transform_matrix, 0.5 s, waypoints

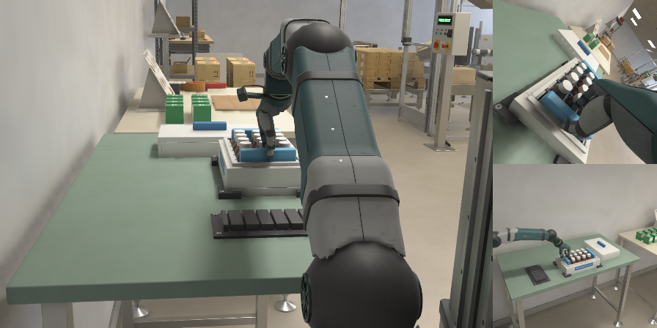R 253 -708 98, -6 -1 -100, 33 -94 -1, 13, tips 16 27 124, 15 65 125, 7 45 63. Base. Camera 83 522 393, 17 -95 -26, -98 -18 2
matrix: 0.942 0.331 -0.064 0.253 0.331 -0.944 -0.013 -0.708 -0.064 -0.009 -0.998 0.098; gripper: 0.013; thumb: 0.016 0.027 0.124; index: 0.015 0.065 0.125; middle: 0.007 0.045 0.063
base: 0.000 0.000 0.000

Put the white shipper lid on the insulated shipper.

matrix: 0.941 0.332 -0.062 0.253 0.332 -0.943 -0.012 -0.709 -0.062 -0.010 -0.998 0.131; thumb: 0.016 0.027 0.125; index: 0.015 0.066 0.125; middle: 0.007 0.044 0.068
